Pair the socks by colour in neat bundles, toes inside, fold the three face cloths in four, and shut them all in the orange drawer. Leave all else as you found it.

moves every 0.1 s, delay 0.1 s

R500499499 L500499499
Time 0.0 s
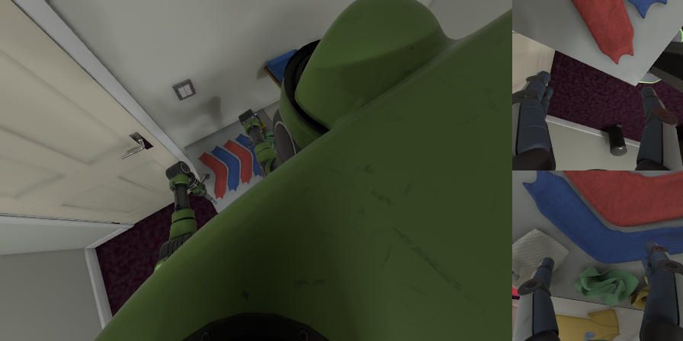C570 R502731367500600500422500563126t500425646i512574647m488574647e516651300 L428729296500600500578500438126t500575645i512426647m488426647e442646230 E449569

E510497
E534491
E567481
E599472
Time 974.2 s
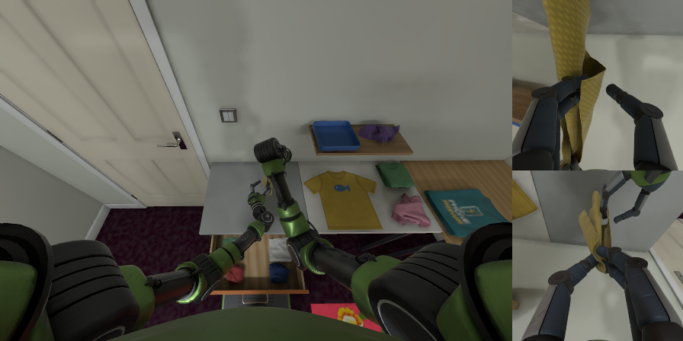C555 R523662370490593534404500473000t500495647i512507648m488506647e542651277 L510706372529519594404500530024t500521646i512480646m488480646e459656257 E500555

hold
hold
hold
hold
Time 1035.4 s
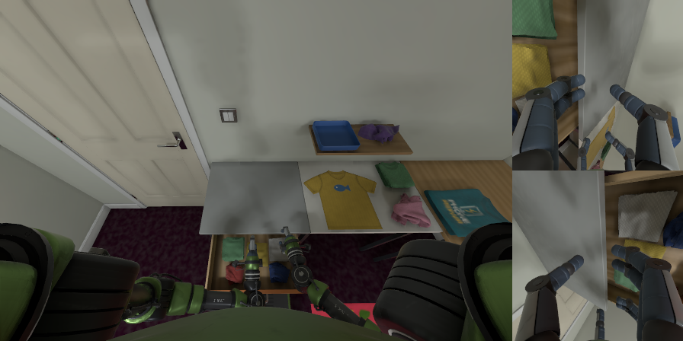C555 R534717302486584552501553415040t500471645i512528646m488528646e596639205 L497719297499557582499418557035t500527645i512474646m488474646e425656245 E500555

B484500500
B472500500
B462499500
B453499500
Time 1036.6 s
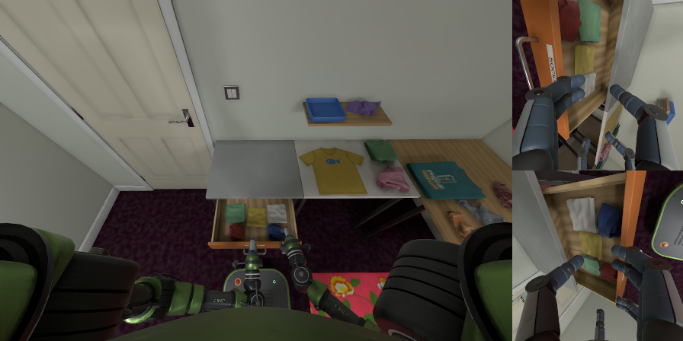C555 R533717295485584552502553415040t500471645i512528646m488528646e596639195 L496718289498557582499418557035t500527645i512474646m488474646e424655235 E500555

B463499500
B473500500
B484500500
hold
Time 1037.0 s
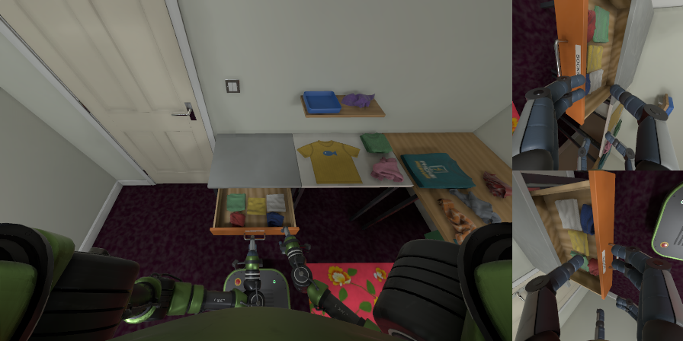C555 R529713299486584553501553415040t500471645i512528646m488528646e590635202 L492714294499557582500418557035t500527645i512474646m488474646e420651244 E500555

hold
hold
hold
hold
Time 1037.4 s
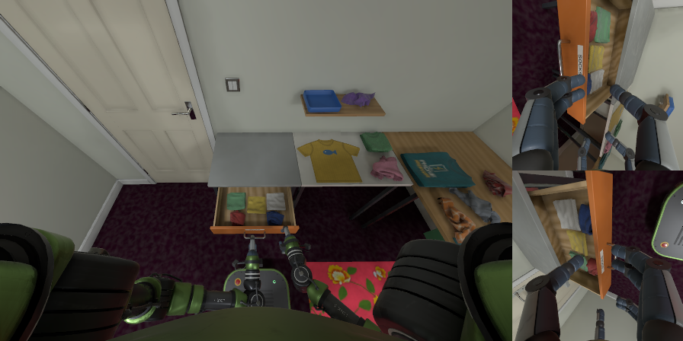C555 R534719303485584552502553415040t500471645i512528646m488528646e596640206 L497720298498557582499418557035t500527645i512474646m488474646e425657245 E500555

hold
L500500498
R499504500e500504500 L500504500e500504500
R499511501e500511500 L500511501e500511500
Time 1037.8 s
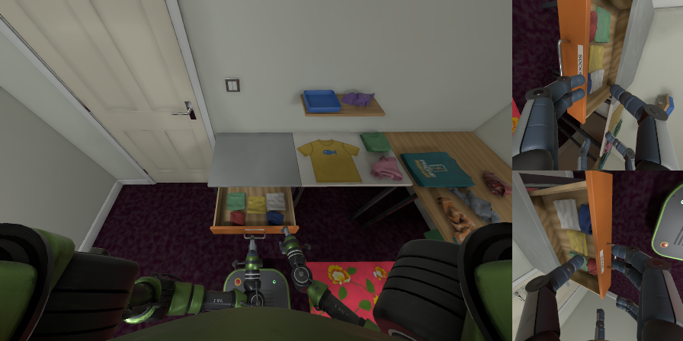C555 R534718303485584552502553415040t500471645i512528646m488528646e596640206 L497720297498557582499418557035t500527645i512474646m488474646e425657245 E500555

R500519501e500519500 L499519501e499519500
R500526500e499525500 L499526500e501525500
R500533500e498529501 L499533499e503528500
R499532499e499529501 L500532499e503529500
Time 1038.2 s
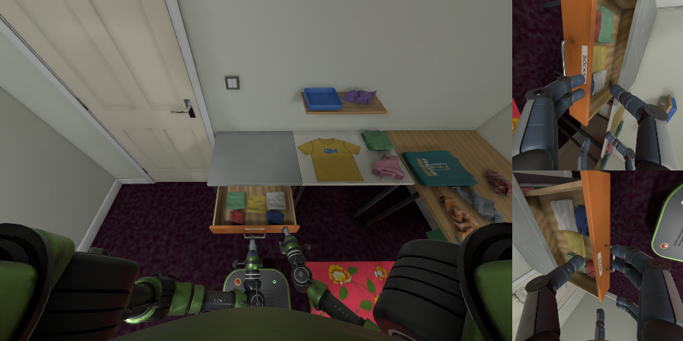C555 R533719303486584552502553415040t500471645i512528646m488528646e596641205 L496721297499557582499418557035t500527645i512474646m488474646e425657246 E500555

R499531500e499529501 L500531500e502529500
R500529500e500528500 L500529500e500528500
R500528500e500528500 L499528500e500528500
R500528500e500528500 L499528500e500528500
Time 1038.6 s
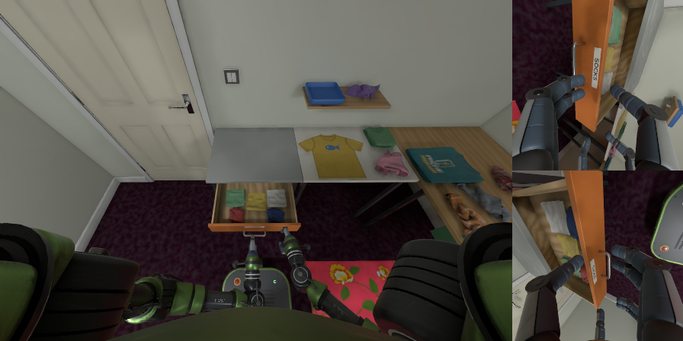C555 R534717302486584552501553415040t500471645i512528646m488528646e595639204 L497718296499557582499418557035t500527645i512474646m488474646e426655245 E500555

R500527499e501527500 L499527500e499528500
R500528499e500528500 L500528500e500528500
R500527500e500528500 L500527500e500528500
R500527500e500528500 L500527500e500528500
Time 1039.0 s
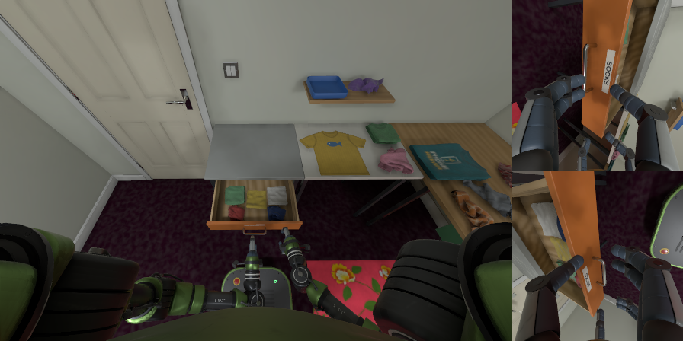C555 R530723303486584552501553415040t500471645i512528646m488528646e592644207 L493725298499557582499418557035t500527645i512474646m488474646e422660246 E500555

R499526500e500528500 L500526500e499528500
R499524500e501527499 L500525500e498528500
R500520500e502525498 L499520500e496526500
R500513500e502517498 L499513499e496518500
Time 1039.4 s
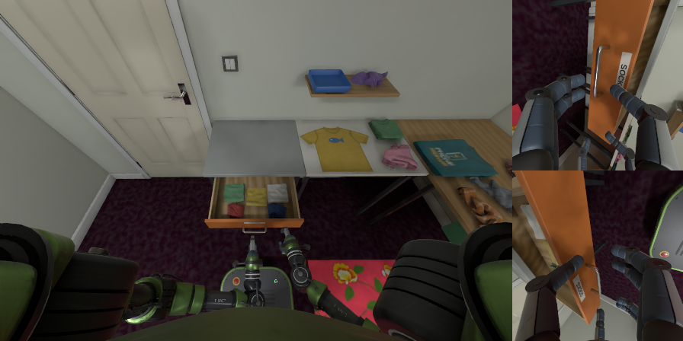C555 R532719304486584552501553415040t500471645i512528646m488528646e594641207 L495721299499557582499418557035t500527645i512474646m488474646e424657247 E500555

hold
L500502499
hold
hold
